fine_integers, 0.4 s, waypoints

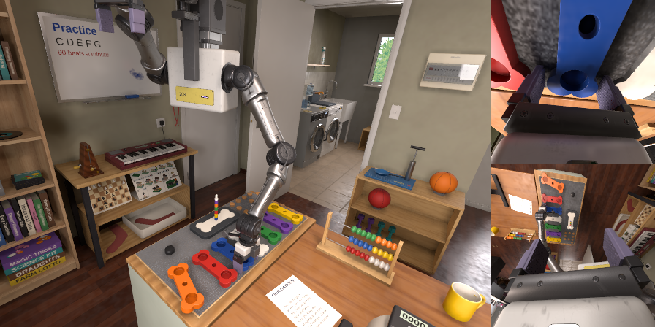R 569 100 818, 0 0 -100, 0 -100 0, 94. L 401 426 25, 0 0 -100, -95 31 0, 87. Base. Camera 1116 670 763, -86 -33 -39, -38 92 6
56877,9981,81753,-31411,8,-7,9400,40092,42593,2452,-18466,25375,-33,8700,0,0,0

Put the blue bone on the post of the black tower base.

56878,9978,81757,-31410,8,-7,9400,40100,42590,2462,-18465,25365,-35,6400,5,0,-2
